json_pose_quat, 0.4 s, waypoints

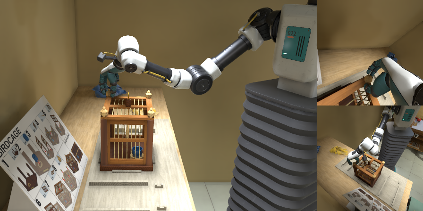R 531 -479 243, 0 0 -100, 14 -99 0, 29, tips 14 25 124, 24 68 125, 6 68 125, -10 43 57, -22 41 52. Base. Camera 1028 574 621, -54 -77 -34, -83 56 5
{"arm": {"position": [0.531, -0.479, 0.243], "rotation": [0.002, 0.998, 0.068, -0.001], "gripper": 0.029, "thumb": [0.014, 0.025, 0.124], "index": [0.024, 0.068, 0.125], "middle": [0.006, 0.068, 0.125], "ring": [-0.010, 0.043, 0.057], "little": [-0.022, 0.041, 0.052]}, "base": [0.000, 0.000, 0.000]}

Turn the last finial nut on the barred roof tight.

{"arm": {"rotation": [0.001, 0.859, 0.513, -0.002], "thumb": [0.014, 0.024, 0.124], "index": [0.024, 0.069, 0.125], "middle": [0.006, 0.069, 0.125], "ring": [-0.010, 0.041, 0.064], "little": [-0.021, 0.039, 0.059]}}
